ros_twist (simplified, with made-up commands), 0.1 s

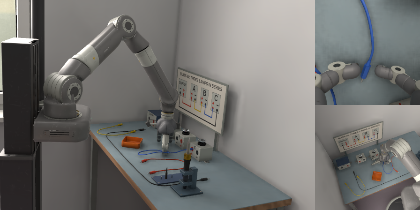R 527 258 806, 0 2 -100, 15 99 2, 23, tips 0 -24 158, 30 124 157, 0 22 160, -30 125 157. Camera 204 -1486 1487, 15 96 -24, 99 -14 7

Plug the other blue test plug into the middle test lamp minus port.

twist: {linear: {x: 0.000, y: 0.000, z: 0.000}, angular: {x: 0.00, y: 0.00, z: 0.00}}
gripper: {position: 0.014}
thumb: {thumb_x: 0.000, thumb_y: 0.000, thumb_z: 0.000}
index: {index_x: 0.000, index_y: 0.000, index_z: 0.000}
middle: {middle_x: 0.000, middle_y: 0.000, middle_z: 0.000}
ring: {ring_x: 0.000, ring_y: 0.000, ring_z: 0.000}
